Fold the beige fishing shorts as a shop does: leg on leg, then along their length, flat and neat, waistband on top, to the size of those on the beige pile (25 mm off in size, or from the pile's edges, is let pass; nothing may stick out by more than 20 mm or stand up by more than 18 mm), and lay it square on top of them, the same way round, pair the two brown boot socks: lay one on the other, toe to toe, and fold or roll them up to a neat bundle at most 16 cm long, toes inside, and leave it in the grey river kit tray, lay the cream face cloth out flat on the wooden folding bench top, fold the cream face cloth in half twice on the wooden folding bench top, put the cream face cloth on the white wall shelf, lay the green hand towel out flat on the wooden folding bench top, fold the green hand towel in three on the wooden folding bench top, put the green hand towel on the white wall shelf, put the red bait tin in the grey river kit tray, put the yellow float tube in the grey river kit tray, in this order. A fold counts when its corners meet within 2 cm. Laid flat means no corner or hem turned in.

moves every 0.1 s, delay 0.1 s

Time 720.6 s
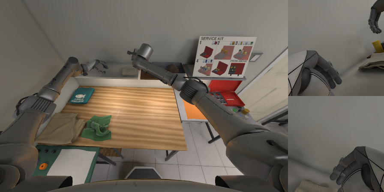C548 R479595429463588529501470595025t515530635i525571636m506571636r489571631e560580329 L416615430549578539463559428025t515470635i525429635m506429635r488428632e385585306 E500548

R502499497501500500500t499496500i500504500m500504500r500504500 L504496499500499500500t499505499i500495500m500495500r500495500
R503499495502500500500t499493500i500508500m500507500r500508500 L508493500500498500500t499508500i500491500m500492500r500491500
R505500493503500501500t498490499i500510500m500510500r500510500 L513489500499497499500t498510500i500490500m500490500r500490500e500494504
R506500492503500501500t498489499i500511500m500511500r500511500 L516487501499497499500t498511500i500489500m500489500r500489500
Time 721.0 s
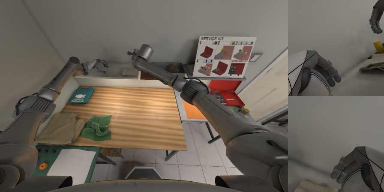C548 R480595428463587531501467594039t514523635i525579636m506578636r489579631e562582328 L419613431549578539465558427041t514478634i525420635m506421635r488420632e384584306 E500548

R505501492503500501500t498490500i500510500m500511500r500510500 L517486501499497499500t498509500i500491500m500491500r500491500
R505501492504500501500t499493500 L517487501499497499500t499506500
R505502492504501501500 L517488502499497499500
R504502492503501500500 L517488502499497499500m500499500
